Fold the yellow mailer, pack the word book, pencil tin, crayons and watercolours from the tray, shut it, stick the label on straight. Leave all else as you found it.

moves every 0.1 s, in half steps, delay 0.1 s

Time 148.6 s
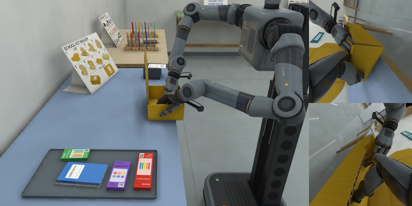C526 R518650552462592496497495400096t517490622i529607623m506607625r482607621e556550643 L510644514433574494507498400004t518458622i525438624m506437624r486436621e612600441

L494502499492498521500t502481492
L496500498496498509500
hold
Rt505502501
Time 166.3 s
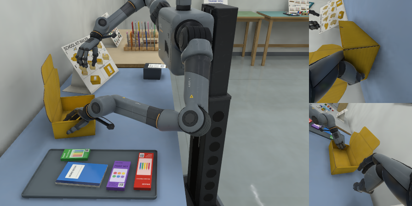C526 R418604573491598485447483417040t517519624i526575625m506575625r485575621e492529657 L413646481428564475528494404004t517459622i525439623m506439623r486438620e535608436

Lt500501500i500499500m500499500r500499500
Lt500501500i500498500m500498500r500498500
Lt500502500i500498500m500498500r500497500
Lt500508500i501494500m500494500r499494500
Lt501517500i501488500m500489500r499489501
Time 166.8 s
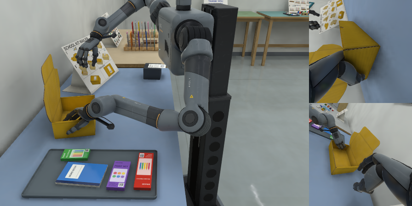C526 R418604573491598485447483417040t517519624i526575625m506575625r485575621e492529657 L413646481428564475528495404010t516463623i525436624m506436624r486435620e535608436

Lt500521501i502483501m500485501r499485501
Lt500519501i502484501m500485501r499484501
Lt500512500i501491500m500491500r499490500
Li500498500m500497500r500497500
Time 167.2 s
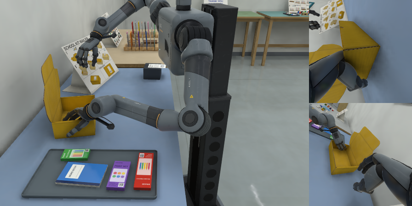C526 R418604573491599485447483417040t517519624i526575625m506575625r485575621e492529657 L413646481428564475528495404047t517483624i527419625m506420625r484419621e535608436

Li500502500r500502500
hold
Li500501500
L500500500
L500496500
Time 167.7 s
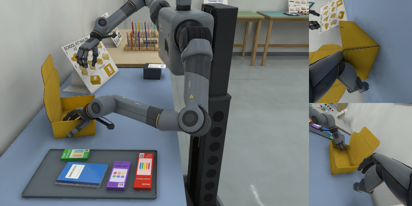C526 R418604573491599485447483417040t517519624i526575625m506575625r485575621e492529657 L413646481428564475528495404055t517489623i527418625m506417625r484417621e535608436

L499488498
L499478498
L500466500
L502456499
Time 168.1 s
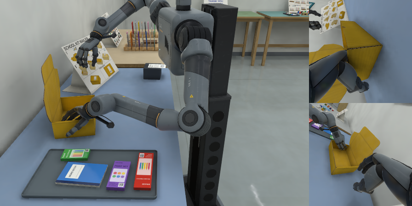C526 R418604572491599486447483417040t517519624i526575625m506575625r485575621e492529657 L413643481427564475528495404055t517489623i527418625m506417625r484417621e534608435

L502446499
L501442497501498497500
L504440488505494490500
L510444479512490481500
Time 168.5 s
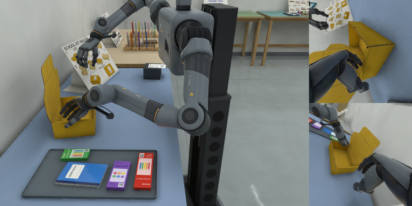C526 R418604572491599485447483417040t517519624i526575625m506575625r485575621e492529657 L413632480428565475528495404055t517489623i527418625m506417625r484417621e533604432

L516454466517482470500e488474477
L522462456523476462500
L524466452525474458500
L526468448526474455500
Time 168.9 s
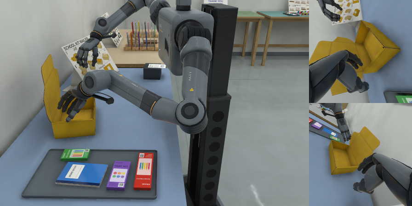C526 R418604572491599485447483417040t517519624i526575625m506575625r485575621e492529657 L417622474446581476540499408055t517489623i527418625m506417625r484417621e530598426

L525472446526472455500
L523474450525474458500
L516482469516484473500
hold
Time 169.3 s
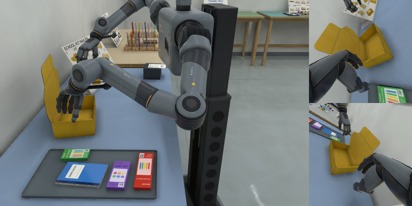C526 R418604572491598485447483417040t517519624i526575625m506575625r485575621e492529657 L424616463478597486557501418055t517489623i527418625m506417625r484418621e528591422

L501500497501498497500
hold
hold
hold
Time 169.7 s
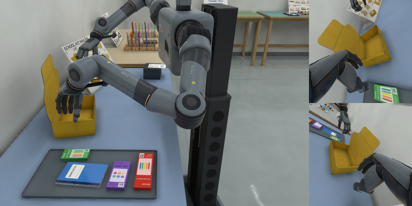C526 R418604572491599485447483417040t517519624i526575625m506575625r485575621e492529657 L425616462484598488559500420055t517489623i527418625m506417625r484418621e528591422

R503500501
hold
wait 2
Lt500502500i500497500
Lt499513501i502485498m500492500r500496500
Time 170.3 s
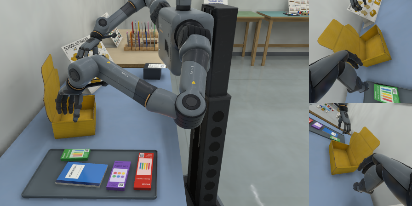C526 R419604573491598485447483417040t517519624i526575625m506575625r485575621e493529658 L425616462483598488559500420055t517489623i527418625m506417625r484418621e528591422

Lt500526497i503468491m500478496r498483498
Lt500540486i504461484m500461488r497470493
Lt501532485i503472487m500463485r496462486
Lt500521486i502483490m500478489
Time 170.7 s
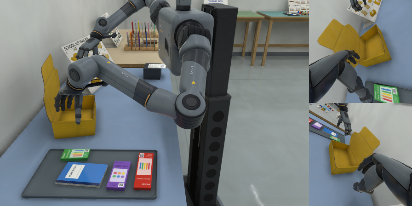C526 R419604573491599485447483417040t517519624i526575625m506575625r485575621e493529658 L425616462483598488559500420096t516524617i531381614m506386618r482394617e528591422

Li501493495m500489493
Lr499492494
Lm500497498
hold
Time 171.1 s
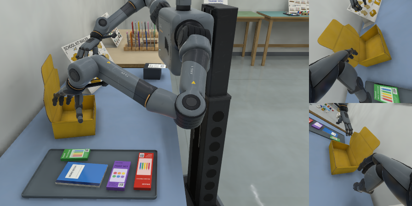C526 R419604573491599485447483417040t517519624i526575625m506575625r485575621e493529658 L425616462483598488559500420096t516536607i532371607m506370608r480371605e528591422

L508512476501514494500t500495503i499506505m500506505r501506506
L524532430504538483500t500492508i499511509m500511509r501511510
L536546399507556477500i500501500m500501500r501506505e487480491
R501498497 L536548389510562475500t500490505i500505503m500504501r501505504
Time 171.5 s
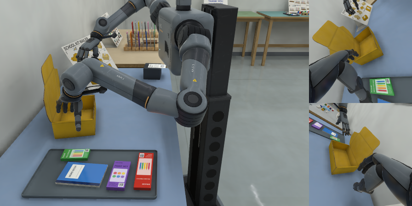C526 R419604573491598485447483417040t517519624i526575625m506575625r485575621e493529658 L429620452489599492544497410096t517531613i531378613m506376614r480377611e528588420

L535548395511560476500t500499501i500504503m500504503
L533548403509556477500t500498501i500502503m500503504
L531550419505544482500i500502502m500503503
L526554436503530486500t500495503i500503501m500501500
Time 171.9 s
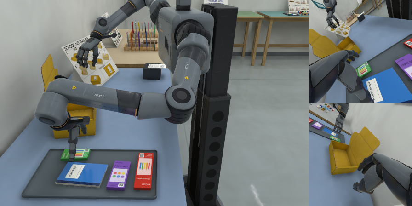C526 R419604572491599486447483417040t517519624i526575625m506575625r485575621e493529658 L437631431504600501502501400096t516526616i531379614m506379616r481380613e519585420

L520558454502518492500t500501499i500502501m500502501
L516560466500508496500t500499500i500502501
L510546479t500494503i500505503m500503502
L505522492t500501499i500499500m500500501
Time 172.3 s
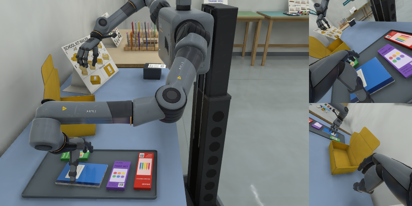C526 R419604572491599486447483417040t517519624i526575625m506575625r485575621e493529658 L441643421509600502491503400096t517524617i530382616m506381617r481380614e513586423

Lt500503498i500498499m500499500
hold
hold
L503500501t500496502i500504503m500505503r501505503
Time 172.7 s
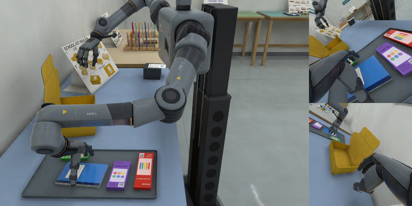C526 R419604573491598485447483417040t517519624i526575625m506575625r485575621e493529658 L441644421509600502491502400096t517525616i530382616m506380617r481380614e513587423

L507502500
L510502501500502500500i500504503
L511502502t500496501i500501500m500501499
L509504504500502500500t500501499i500501501m500500501
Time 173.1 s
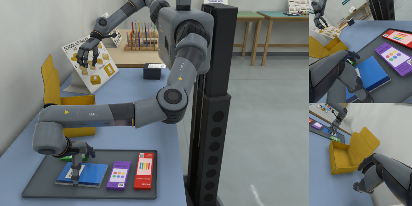C526 R419604573491599485447483417040t517519624i526575625m506575625r485575621e493529658 L443645421509600501490502401096t517521618i530386619m506385620r481385616e514587423

L509504504500504500500i500502501m500500501
L508506502t500496502i500506503m500503502
L506506501t500499500i500501500m500501500
L503508501i500498499
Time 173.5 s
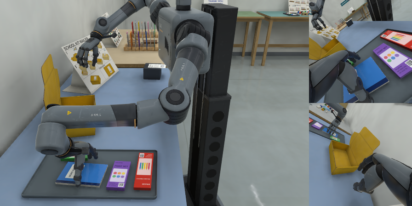C526 R419604573491599485447483417040t517519624i526575625m506575625r485575621e493529658 L444646422509600501488502401096t517519618i530389620m506387621r481385617e516587423

L503510501
L502510499t500501500
L500510500m500499500
L498510501
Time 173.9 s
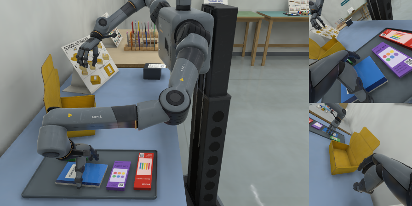C526 R419604573491599485447483417040t517519624i526575625m506575625r485575621e493529658 L445648421509600501488502401096t517520618i530386619m506386621r481385617e516588423

L500510500
L500510500
L501512502
L501512502
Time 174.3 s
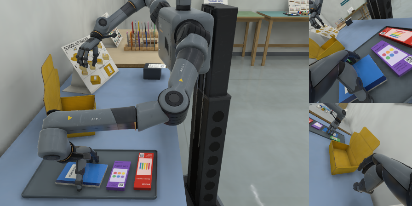C526 R419604573491599485447483417040t517519624i526575625m506575625r485575621e493529658 L445650422509600501488502401096t517520618i530386619m506385621r481385617e515589424

L500500500
hold
hold
hold
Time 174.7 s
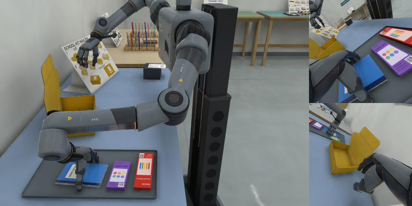C526 R419604573491599485447483417040t517519624i526575625m506575625r485575621e493529658 L445650422509600502488503401096t517520618i530386619m506385620r481385617e515589424

Lm500501500
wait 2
L498502501
hold
L500504500
hold
L500502500
hold
Lt500496502i500503502m500503502r500503502
Lt500491505i499508505m500509505r501509504
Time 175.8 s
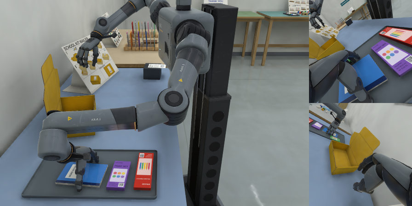C526 R419604573491598485447483417040t517519624i526575625m506575625r485575621e493529658 L444650422509600502488503401096t517521618i530386619m506385620r481386617e515589424

Lt500488505i499512505m500512504r501512504
Lt500495502i499512503m500514503r501511502
Lt500496502i500499500m500513502r501507501
Lt500499499i501491495m500493496r499492498
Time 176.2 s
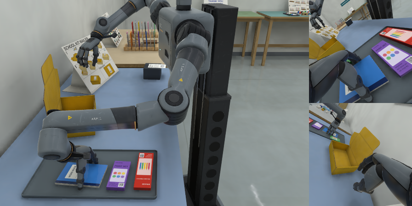C526 R419604573491598485447483417040t517519624i526575625m506575625r485575621e493529658 L444650422509600502488503401096t517515621i529396624m506390623r482397621e515589424

Lt500489502i501498498m500496497
Lt500479503i500507500m500499498
Lt500486503i500505501m500501500r500501500
Lt500495502i500502500m500499499r500501501
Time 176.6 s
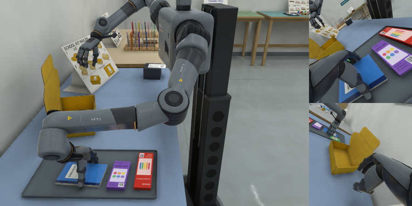C526 R419604573491599485447483417040t517519624i526575625m506575625r485575621e493529658 L444650421509600501488502401096t517512620i529392621m506388620r482389619e515589424

Lt501502499i501500500m500496499
Lt501496501i500504503m500503503r500499500
Lt501492503m500505504r500501500
Li500502501m500506503r501507502
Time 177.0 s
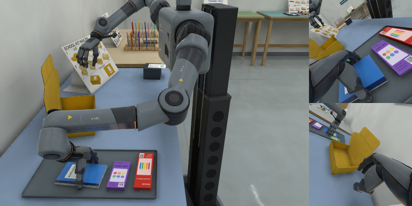C526 R419604573491598485447483417040t517519624i526575625m506575625r485575621e493529658 L444650422509600500488501401096t517513620i529392621m506387620r482390620e515589424

Lt501487503i500495499m500511502r501511503
Lt502477505i501493498r501511503
Lt502479504i501493497r501511502
Lt502479504i501494497
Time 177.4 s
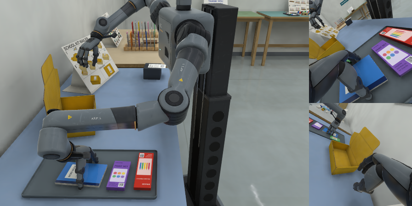C526 R419604573491598485447483417040t517519624i526575625m506575625r485575621e493529658 L444650422509600501488502401096t517510622i530388621m506392622r482394621e515589424

Lt502478504i500497498
hold
hold
Li500502501r501512502
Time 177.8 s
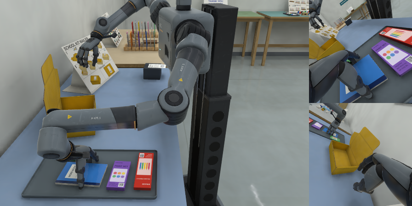C526 R419604573491598485447483417040t517519624i526575625m506575625r485575621e493529658 L444650422509600500487502401096t519509623i530384619m506392622r482394621e515589424

hold
hold
L503502501
L503494501
L502484499
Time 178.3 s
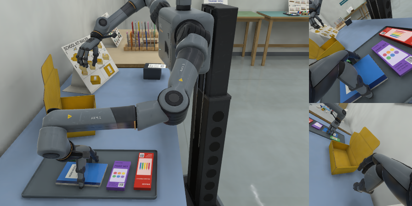C526 R419604573491599485447483417040t517519624i526575625m506575625r485575621e493529658 L444649422509600500487502401096t520509623i530386620m506392622r482394621e515589423

L500474500
L500466500
L499462503
L490454521500498500500
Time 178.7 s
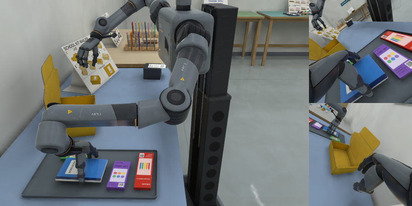C526 R419604573491599485447483417040t517519624i526575625m506575625r485575621e493529658 L445644422509600501488502401096t521508624i530386620m506392622r482394621e516587422

L480448539500492500500
L477452546500480500500
L480462546500466500500
L481472545501450502500
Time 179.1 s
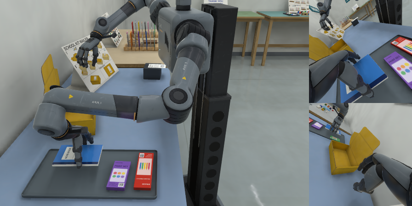C526 R419604573491599485447483417040t517519624i526575625m506575625r485575621e493529658 L440634430509600501499502400096t522508624i530386620m506392622r482394621e517586421

L485478543503440501500
L485482543503436501500
L485482543501436502500
L483482544500436500500
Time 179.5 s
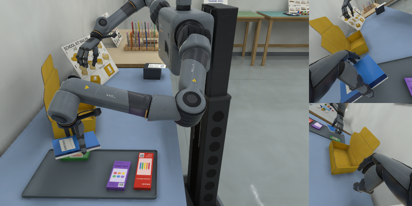C526 R419604572491599486447483417040t517519624i526575625m506575625r485575621e493529658 L437629440507600506542502409096t522508624i530386620m506392622r482394621e527588420

L483482544500434500500e546500497
L483482544501434502500
L484482546501436502500
L483484548500438500500
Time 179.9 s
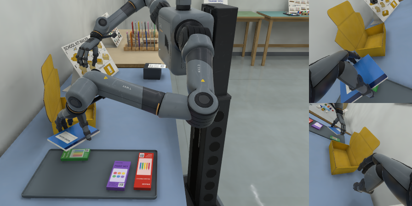C526 R419604573491599485447483417040t517519624i526575625m506575625r485575621e493529658 L433625449504600508580502440096t522508624i530386620m506392622r482394621e536588420

L480486555500442500500
L477490569499450503500
L476494582499456503500
L475496592501462502500
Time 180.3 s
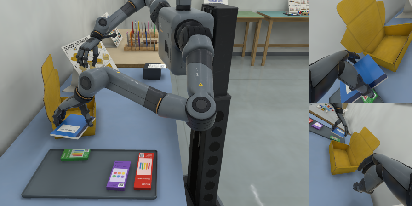C526 R419604572491599486447483417040t517519624i526575625m506575625r485575621e493529658 L428623462500600509597502477096t522508624i530386620m506392622r482394621e536593422

L473496595500468500500
L472498598500468500500
L472500598500468500500
L472500598500474500500
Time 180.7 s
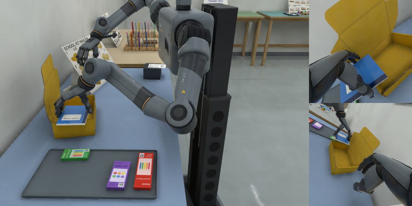C526 R419604573491599486447483417040t517519624i526575625m506575625r485575621e493529658 L422622483498600509600502504096t522508624i530386620m506392622r482394621e523602432

L473500595500480500500
L472502591500486500500
L471504589
L470506588501502502500
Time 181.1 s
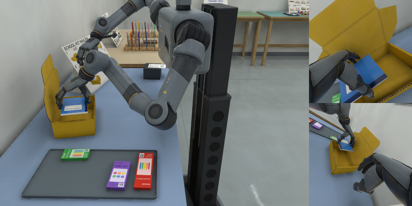C526 R419604573491599486447483417040t517519624i526575625m506575625r485575621e493529658 L416623503497600509598502518096t522508624i530386620m506392622r482394621e507608446

L472504582501506502500
L483502548
L495500515500502500500
hold
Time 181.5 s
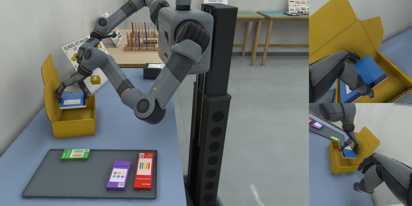C526 R418604573491599485447483417040t517519624i526575625m506575625r485575621e493529658 L411624517497600509599502515096t522508624i530386620m506392622r482394621e498608456

hold
hold
hold
L500528500
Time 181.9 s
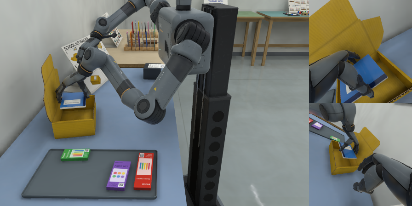C526 R419604572491599486447483417040t517519624i526575625m506575625r485575621e493529658 L411624517497600509599502515096t522508624i530386620m506392622r482394621e498608456

L501556497
L501570497
L501572497
L500566500e517508496
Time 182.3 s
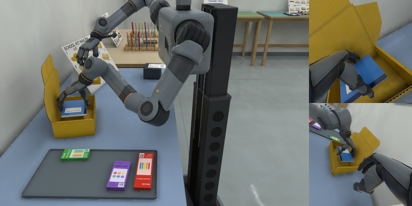C526 R419604573491599486447483417040t517519624i526575625m506575625r485575621e493529658 L411636517497600509599502515096t522508624i530386620m506392622r482394621e501610456

L501558502498502501500
L501544502
L500532500
L502516499
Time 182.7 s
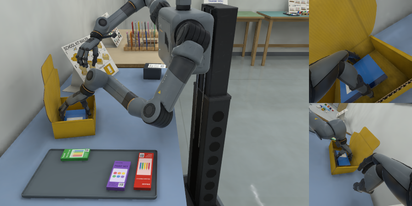C526 R419604573491599485447483417040t517519624i526575625m506575625r485575621e493529658 L411647517497600508599502514096t522508624i530386620m506392622r482394621e504612456

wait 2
L500500500
Lt499485503m500505501r501509502
L500496500t499495501m500502500r500503501
L500492500t500501500m500499500r500499500
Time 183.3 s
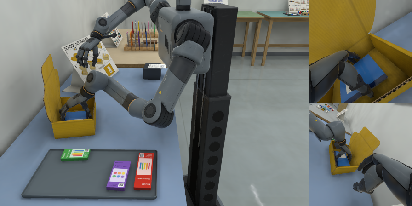C526 R419604573491599485447483417040t517519624i526575625m506575625r485575621e493529658 L411649517497600508599502514096t522508624i530386620m506392622r482394621e505612456

L500480500t500501500i500498499m500499499r500499500
L500466500t500501500m500498499r500498500
L500448500t499506498i500497498m500494497r499495498
L500434500t497509496i500500499m500495498
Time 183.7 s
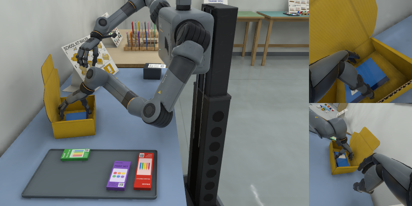C526 R419604573491599485447483417040t517519624i526575625m506575625r485575621e493529658 L411643517497600508599502514096t522510623i530385619m506390621r482392621e504612456

L500420500t496508496i500503501m500498500e475484494
L499418498t497503498i499505503m500501502e472482497
L501448497t498501499m500503502e483488499
L500480500e493496500
